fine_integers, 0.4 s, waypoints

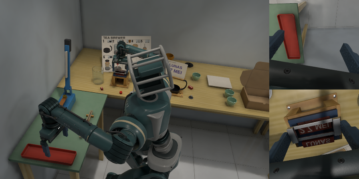R 401 -458 891, 0 1 -100, 97 25 0, 97. L 284 435 1075, 0 0 -100, 0 100 0, 110. Base. Camera -220 932 1897, 26 -74 -61, -92 -38 7
40098,-45769,89076,-19282,-24788,-93,9673,28428,43502,107509,-10,-31409,-1,11000,0,0,0

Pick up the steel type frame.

40107,-45697,87507,-19282,-24798,-123,8200,28422,43491,107517,-11,-31409,-4,11000,12,-10,1
